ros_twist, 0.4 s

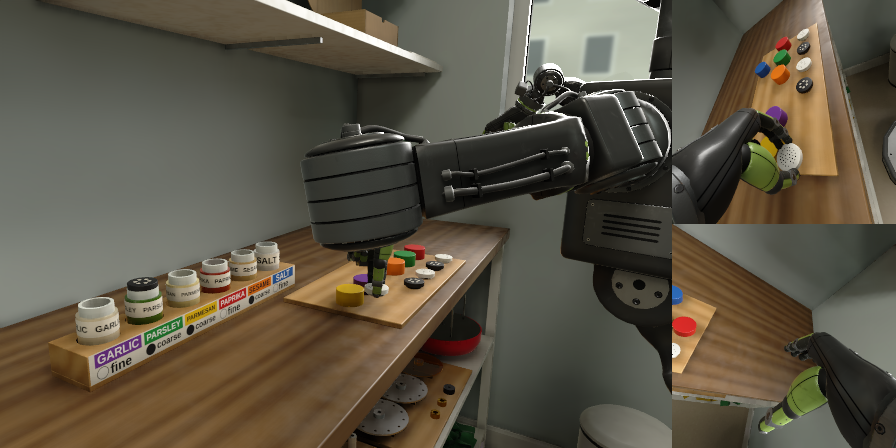R 453 -369 255, 0 -1 -100, 100 0 0, 96, tips 15 -12 123, 21 106 124, 4 106 125, -13 107 122, -28 104 102. L 370 206 64, 0 1 -100, -67 74 0, 35, tips 14 -19 124, 24 -69 126, 6 -69 125, -10 -40 63, -21 -39 57. Base. Camera -132 811 333, 69 -69 -21, -70 -71 2

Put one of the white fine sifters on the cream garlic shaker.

right_twist: {linear: {x: -0.001, y: 0.001, z: 0.001}, angular: {x: 0.00, y: 0.00, z: 0.00}}
right_gripper: {position: 0.096}
right_thumb: {thumb_x: 0.000, thumb_y: 0.000, thumb_z: 0.000}
right_index: {index_x: 0.000, index_y: 0.000, index_z: 0.000}
right_middle: {middle_x: 0.000, middle_y: 0.000, middle_z: 0.000}
right_ring: {ring_x: 0.000, ring_y: 0.000, ring_z: 0.000}
right_little: {little_x: 0.000, little_y: 0.000, little_z: 0.000}
left_twist: {linear: {x: 0.069, y: 0.202, z: 0.050}, angular: {x: -0.01, y: 0.00, z: 0.36}}
left_gripper: {position: 0.020}
left_thumb: {thumb_x: 0.000, thumb_y: 0.000, thumb_z: 0.000}
left_index: {index_x: 0.000, index_y: 0.000, index_z: 0.000}
left_middle: {middle_x: 0.000, middle_y: 0.000, middle_z: 0.000}
left_ring: {ring_x: 0.000, ring_y: 0.000, ring_z: -0.011}
left_little: {little_x: -0.001, little_y: 0.000, little_z: -0.007}
cmd_vel: {linear: {x: 0.000, y: 0.000}, angular: {z: 0.000}}
